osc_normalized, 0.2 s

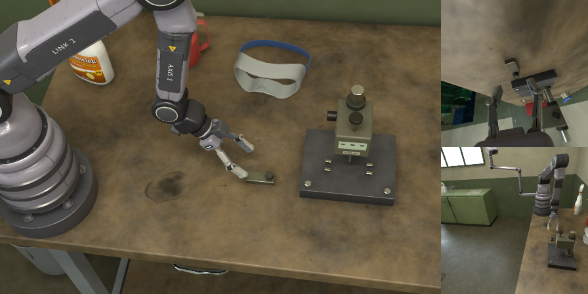R 398 83 72, 62 -3 -78, 7 100 1, 48. Camera 549 -554 1068, -17 54 -82, 98 16 -9

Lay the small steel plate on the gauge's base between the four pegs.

[0.003, 0.001, -0.011, 0.000, 0.000, 0.000, -0.04]
